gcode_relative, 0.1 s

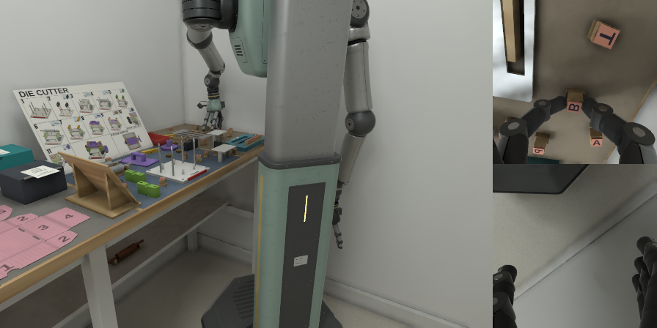R 150 -334 433, 1 -5 -100, 99 11 0, 126, tips 0 -75 145, 23 74 147, 0 74 147, -23 74 147. L 644 60 848, -9 -9 -99, 76 -65 -1, 15, tips 0 16 145, 23 -102 129, 0 -16 147, -23 -101 131. Base. Camera -863 419 1207, 89 -31 -34, -32 -95 2

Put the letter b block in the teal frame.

T2 G91 G1 X0.0 Y0.0 Z0.0 A0.0 B0.0 C0.0 S0.0
T2 M100 (thumb) 0.0 -3.8 -0.8
T2 M100 (index) 0.0 1.7 1.2
T2 M100 (middle) 0.0 5.2 -1.7
T2 M100 (ring) 0.0 2.7 1.6
